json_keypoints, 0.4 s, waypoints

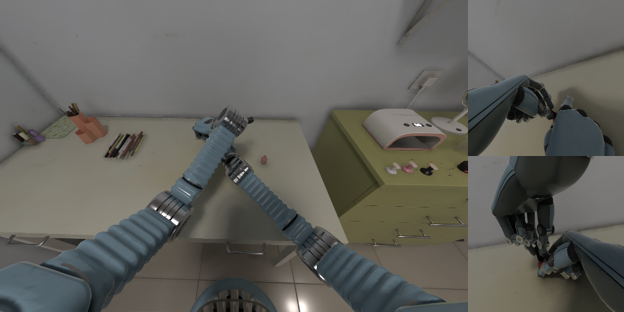R 637 112 24, 19 75 -64, 98 -18 8, 0, tips 17 72 128, 17 107 127, 6 66 80, -9 64 58, -22 62 51. L 640 119 69, 0 0 -100, -72 -70 0, 6, tips 16 -76 127, 25 -96 127, 7 -100 127, -9 -62 63, -21 -61 55. Camera 153 2 510, 67 2 -74, 3 -100 0
{"right": {"points": [614.2, 21.9, 100.3, 627.1, 113.3, 22.9, 646.7, 109.7, 24.5], "thumb": [17.1, 72.1, 128.1], "index": [16.9, 106.8, 127.2], "middle": [6.5, 65.8, 79.9], "ring": [-9.4, 64.0, 57.9], "little": [-22.1, 62.5, 50.5]}, "left": {"points": [639.9, 118.7, 188.8, 630.6, 109.7, 68.8, 649.3, 127.9, 68.8], "thumb": [16.2, -75.7, 126.6], "index": [25.4, -96.2, 127.1], "middle": [7.0, -100.4, 127.5], "ring": [-9.5, -61.6, 63.4], "little": [-21.0, -61.3, 54.8]}}

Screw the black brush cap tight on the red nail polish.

{"right": {"points": [614.3, 22.6, 99.0, 627.2, 113.8, 21.4, 646.8, 110.3, 23.1], "thumb": [17.0, 91.0, 122.1], "index": [20.1, 84.9, 121.7], "middle": [7.3, 64.2, 76.0], "ring": [-9.6, 64.4, 57.9], "little": [-21.5, 62.5, 50.3]}, "left": {"points": [639.7, 118.4, 188.2, 629.9, 118.4, 68.2, 649.9, 118.4, 68.3], "thumb": [17.2, -86.2, 122.1], "index": [24.4, -90.2, 125.1], "middle": [5.8, -91.0, 124.0], "ring": [-9.9, -63.0, 59.1], "little": [-21.3, -62.5, 50.9]}}
